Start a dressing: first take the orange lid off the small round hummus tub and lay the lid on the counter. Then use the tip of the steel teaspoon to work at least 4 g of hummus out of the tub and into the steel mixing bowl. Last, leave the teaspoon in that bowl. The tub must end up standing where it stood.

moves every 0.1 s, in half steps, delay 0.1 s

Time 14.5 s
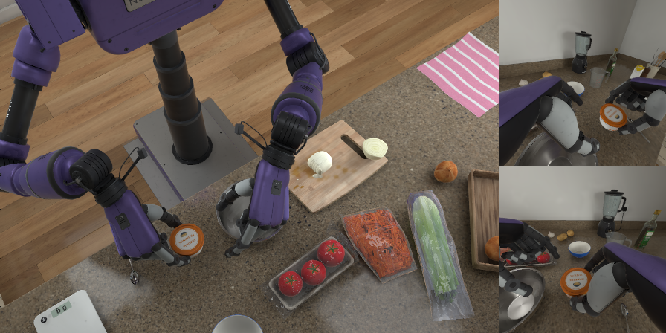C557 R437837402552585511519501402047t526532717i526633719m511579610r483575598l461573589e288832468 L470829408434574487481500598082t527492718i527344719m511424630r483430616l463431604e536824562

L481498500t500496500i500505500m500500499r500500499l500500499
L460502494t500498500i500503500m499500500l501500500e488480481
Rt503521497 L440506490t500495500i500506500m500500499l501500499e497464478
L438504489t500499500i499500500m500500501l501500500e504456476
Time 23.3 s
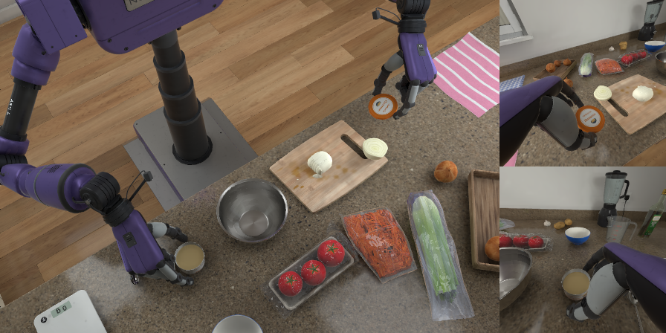C557 R434865400552585510519500402078t526510718i526653719m511576630r483571615l463568604e282841479 L607849531462590480454500589058t527475718i526360719m511421609r482425598l461427589e598786699

L511544512
L506530508
L502522505
L499524504
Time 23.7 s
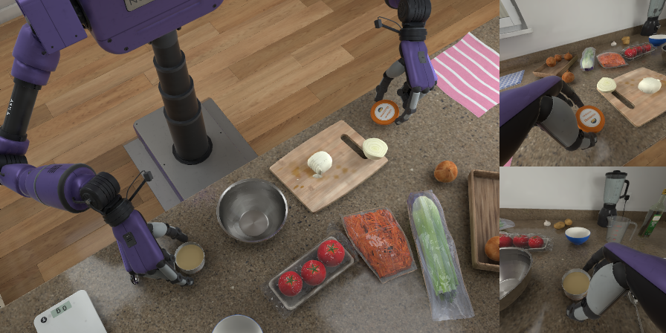C557 R434865400552585510519500402078t526510718i526653719m511576630r483571615l463568604e282841479 L610859533462590480454500589058t527475718i526360719m511421609r482425598l461427589e598788700

L497526501
L499522502
hold
L499500504
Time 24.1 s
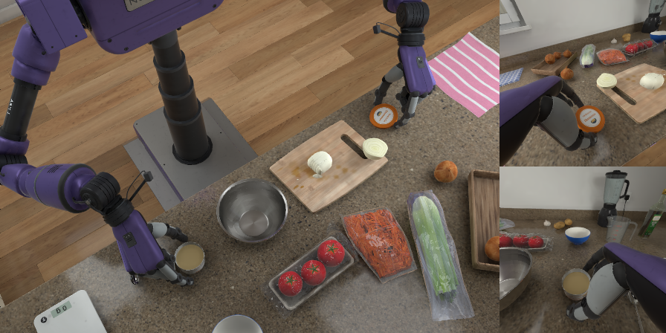C557 R434865400552585510519500402078t526510718i526653719m511576630r483571615l463568604e282841479 L610864533462591481454499589058t527475718i526360719m511421609r482425598l461427589e597790700

L499498504
hold
hold
hold
hold
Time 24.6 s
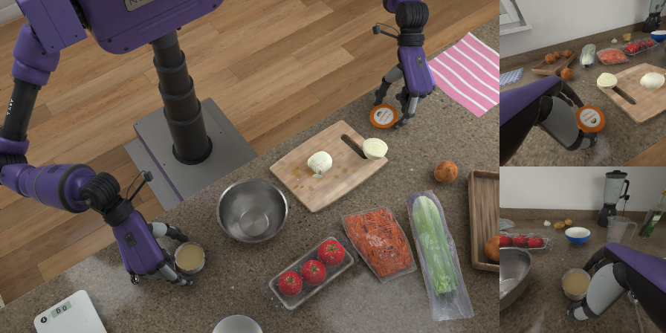C557 R434865400552585510519500402078t526510718i526653719m511576630r483571615l463568604e282841479 L610865533463591481453500588058t527475718i526360719m511421609r482425598l461427589e597790700

L501498503
hold
L499498502
hold
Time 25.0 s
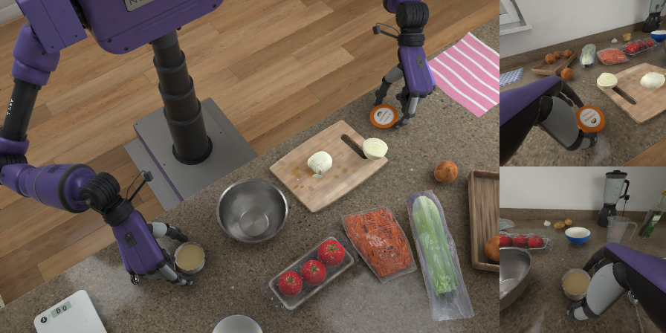C557 R434865400552585510519500402078t526510718i526653719m511576630r483571615l463568604e282841479 L610865533463591481453500588058t527475718i526360719m511421609r482425598l461427589e597790700

Lt501479498i502521498
R489484500 Lt500490499i500509499
R479466499t500501500i500499500 Lt500501500i500499500l500500501
R470452496t500510500i500490500 Lt500502500i500498500l500500501
